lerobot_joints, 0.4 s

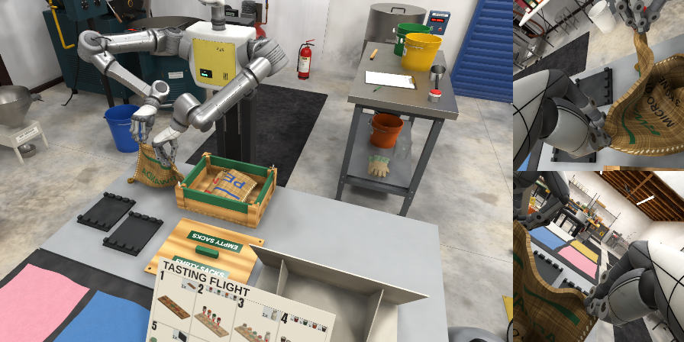R joints 91 51 -113 130 6 -83 125, 666 -91 188, 47 1 -88, 88 2 47, 0, tips 18 44 134, 25 50 134, 7 55 137, -12 51 132. L joints 103 47 -116 76 -40 33 136, 745 80 187, 2 11 -99, -44 90 9, 0, tips 17 -42 135, 25 -56 136, 6 -53 136, -12 -52 132. Torso joints 716. Base. Camera 1617 712 918, -76 -25 -60, -33 94 2
{"right_j1.pos": 91.0, "right_j2.pos": 51.3, "right_j3.pos": -113.1, "right_j4.pos": 129.8, "right_j5.pos": 5.9, "right_j6.pos": -83.1, "right_j7.pos": 125.1, "right_grip.pos": 0, "right_thumb_x.pos": 17.5, "right_thumb_y.pos": 44.5, "right_thumb_z.pos": 134.5, "right_index_x.pos": 24.9, "right_index_y.pos": 50.2, "right_index_z.pos": 134.4, "right_middle_x.pos": 6.7, "right_middle_y.pos": 55.5, "right_middle_z.pos": 136.7, "right_ring_x.pos": -11.6, "right_ring_y.pos": 51.2, "right_ring_z.pos": 131.6, "left_j1.pos": 102.6, "left_j2.pos": 47.2, "left_j3.pos": -116.3, "left_j4.pos": 76.2, "left_j5.pos": -40.1, "left_j6.pos": 32.6, "left_j7.pos": 136.3, "left_grip.pos": 0, "left_thumb_x.pos": 17.1, "left_thumb_y.pos": -42.3, "left_thumb_z.pos": 134.7, "left_index_x.pos": 25.5, "left_index_y.pos": -56.3, "left_index_z.pos": 136.2, "left_middle_x.pos": 6.2, "left_middle_y.pos": -52.9, "left_middle_z.pos": 136.5, "left_ring_x.pos": -11.6, "left_ring_y.pos": -51.8, "left_ring_z.pos": 131.8, "t1.pos": 715.9, "forward.pos": 0.0, "left.pos": 0.0, "turn_left.pos": 0.0}

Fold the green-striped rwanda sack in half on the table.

{"right_j1.pos": 90.9, "right_j2.pos": 51.3, "right_j3.pos": -113.2, "right_j4.pos": 129.8, "right_j5.pos": 5.9, "right_j6.pos": -83.1, "right_j7.pos": 125.1, "right_grip.pos": 0, "right_thumb_x.pos": 23.8, "right_thumb_y.pos": 90.2, "right_thumb_z.pos": 106.0, "right_index_x.pos": 17.0, "right_index_y.pos": 26.0, "right_index_z.pos": 119.8, "right_middle_x.pos": 5.0, "right_middle_y.pos": 37.6, "right_middle_z.pos": 126.7, "right_ring_x.pos": -11.6, "right_ring_y.pos": 52.0, "right_ring_z.pos": 131.6, "left_j1.pos": 107.0, "left_j2.pos": 45.8, "left_j3.pos": -125.2, "left_j4.pos": 78.5, "left_j5.pos": -28.5, "left_j6.pos": 27.8, "left_j7.pos": 129.0, "left_grip.pos": 0, "left_thumb_x.pos": 23.6, "left_thumb_y.pos": -88.7, "left_thumb_z.pos": 106.3, "left_index_x.pos": 17.9, "left_index_y.pos": -27.9, "left_index_z.pos": 120.9, "left_middle_x.pos": 4.9, "left_middle_y.pos": -37.4, "left_middle_z.pos": 127.0, "left_ring_x.pos": -11.6, "left_ring_y.pos": -51.7, "left_ring_z.pos": 131.8, "t1.pos": 716.3, "forward.pos": 0.0, "left.pos": -0.1, "turn_left.pos": 0.0}
